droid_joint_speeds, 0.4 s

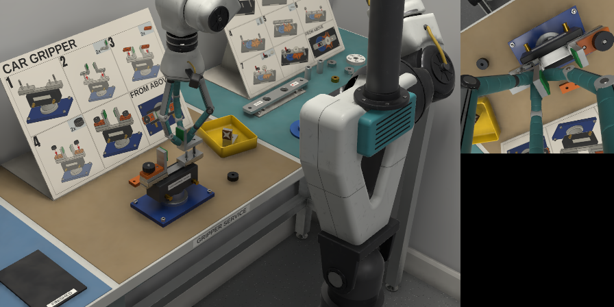R joints 146 11 -116 123 132 -57 54, 407 60 145, 0 0 -100, 84 55 0, 4, tips 0 -7 198, 11 7 200, -5 1 199. Torso joints 287. Camera -554 968 976, 56 -62 -55, -73 -69 2

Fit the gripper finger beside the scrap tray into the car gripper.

[-0.02, -0.02, -0.03, 0.03, -0.05, 0.05, 0.03, 1.00, 0.000, 0.000, 0.000, 0.000, 0.000, 0.000, 0.000, 0.000, 0.000, 0.000]
